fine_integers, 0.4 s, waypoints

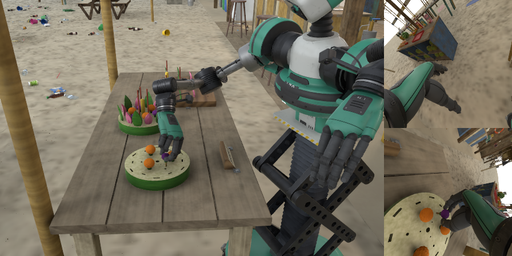R 509 -92 61, 35 -2 -94, -18 98 -9, 22, tips 15 26 125, 24 63 125, 6 63 125, -10 40 63, -21 39 57. L 349 400 281, -1 0 -100, -94 -34 0, 96, tips 15 12 123, 21 -106 124, 4 -106 125, -13 -107 122, -28 -104 102. Base. Camera 790 762 612, -35 -82 -45, -92 40 0
50928,-9203,6107,-2726,27747,-840,2243,1477,2552,12467,2366,6311,12537,625,6279,12467,-964,4033,6314,-2096,3911,5716,34908,40016,28112,-25757,17979,103,9600,1509,1199,12309,2107,-10567,12423,400,-10621,12529,-1251,-10689,12155,-2811,-10441,10219,0,0,0

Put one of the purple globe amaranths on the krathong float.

51371,-8828,5383,-2736,27761,-841,787,1517,2867,12422,2325,6080,12473,625,6212,12437,-971,4043,6361,-2108,3910,5749,34940,40055,28086,-25759,17980,103,9600,1509,1199,12309,2106,-10567,12423,400,-10621,12529,-1251,-10689,12155,-2811,-10441,10220,3,2,1
